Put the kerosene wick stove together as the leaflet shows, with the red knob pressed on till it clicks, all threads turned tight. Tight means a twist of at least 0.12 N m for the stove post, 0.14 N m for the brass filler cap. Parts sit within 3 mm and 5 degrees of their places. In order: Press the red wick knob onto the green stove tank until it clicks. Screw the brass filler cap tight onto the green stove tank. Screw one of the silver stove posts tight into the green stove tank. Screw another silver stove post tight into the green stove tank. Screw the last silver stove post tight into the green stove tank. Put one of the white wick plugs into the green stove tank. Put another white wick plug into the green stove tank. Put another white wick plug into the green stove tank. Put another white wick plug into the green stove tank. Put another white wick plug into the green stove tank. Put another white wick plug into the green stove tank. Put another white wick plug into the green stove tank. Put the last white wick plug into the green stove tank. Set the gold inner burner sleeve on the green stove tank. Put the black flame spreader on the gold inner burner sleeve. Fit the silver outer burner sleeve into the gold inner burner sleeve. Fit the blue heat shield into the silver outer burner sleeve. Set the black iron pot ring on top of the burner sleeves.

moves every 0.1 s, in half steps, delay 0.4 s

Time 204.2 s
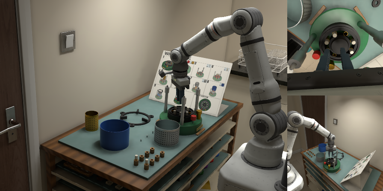C521 R547669661510599503471500596024e598559605

R431516422498500504500
R437516420498500504500
R440516417498500504500
R445516414497500505500
R451516409
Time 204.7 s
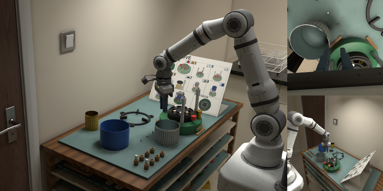C521 R527672641507600503471500596024e589560600

R458516408498500504500
R461516405498500504500
R467516403498500504500
R471516402498500504500
R471516402
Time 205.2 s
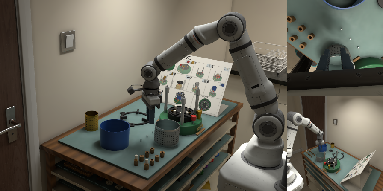C521 R512677617504600501471500596024e581562593

R472518404498500504500
R475522409
R480522418
R484520443498500501500
R492516468
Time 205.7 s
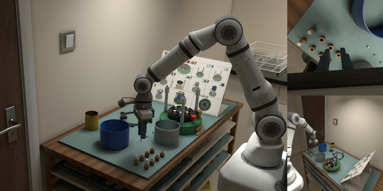C521 R503682590501600501471500596024e576564583

R497508487
hold
hold
hold
hold
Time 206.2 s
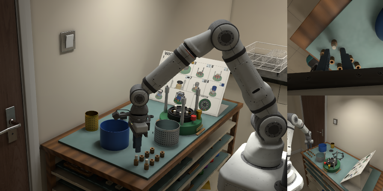C521 R499687574500600500471500596024e571567575

R500508500
R500516500500498500500
R500524500
R503526500
R503522500
